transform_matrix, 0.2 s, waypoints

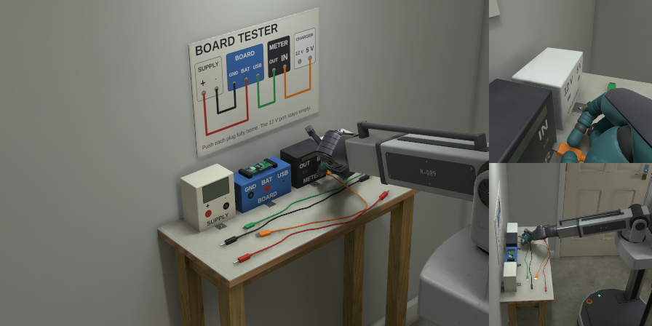R 729 -211 30, 60 1 -80, -6 -100 -5, 0, tips 17 37 104, 20 57 104, 7 33 70, -8 29 64, -17 31 57. Base. Camera -550 1185 1041, 67 -58 -46, -67 -74 -4
matrix: 0.801 -0.057 0.596 0.729 -0.078 -0.997 0.009 -0.211 0.594 -0.054 -0.803 0.030; gripper: 0.000; thumb: 0.017 0.037 0.104; index: 0.020 0.057 0.104; middle: 0.007 0.033 0.070; ring: -0.008 0.029 0.064; little: -0.017 0.031 0.057
base: 0.000 0.000 0.000

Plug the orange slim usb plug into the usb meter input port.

matrix: 0.784 -0.063 0.617 0.735 -0.080 -0.997 0.001 -0.212 0.615 -0.050 -0.787 0.032; thumb: 0.020 0.045 0.099; index: 0.021 0.050 0.100; middle: 0.007 0.033 0.069; ring: -0.008 0.029 0.063
